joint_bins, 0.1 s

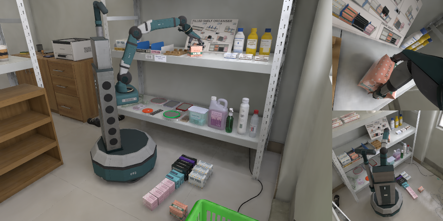R joints 11 12 72 58 -3, 624 -92 997, 1 -4 -100, 99 -14 1, 96, tips 15 -9 124, 22 105 124, 4 103 125. Torso joints 322. Base. Camera -311 -1660 1253, 36 84 -40, 92 -40 -1

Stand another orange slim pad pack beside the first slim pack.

130 123 137 120 160 254 128 128 128 128 128 128 128 128 128 128 128 128 128
